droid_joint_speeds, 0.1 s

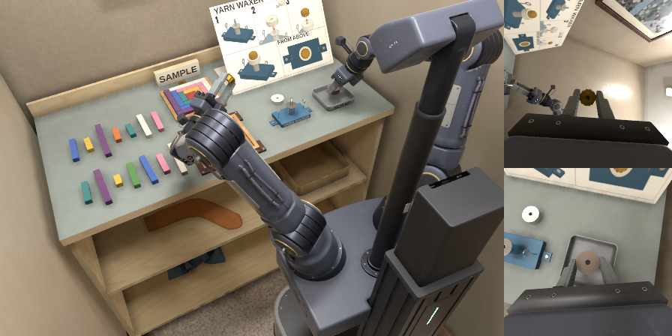R joints -27 17 -21 101 -7 38 165, 526 -165 904, 44 19 -88, 39 -92 0, 42. L joints 30 15 4 113 99 90 144, 474 223 1079, 52 -74 42, -5 47 88, 30. Torso joints 357. Camera -449 482 1742, 65 -22 -73, -37 -93 -5

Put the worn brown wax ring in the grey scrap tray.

[0.09, 0.12, 0.00, 0.19, 0.06, -0.31, -0.07, 0.69, 0.00, 0.00, 0.00, -0.01, 0.00, 0.00, 0.00, 0.82, -0.001]
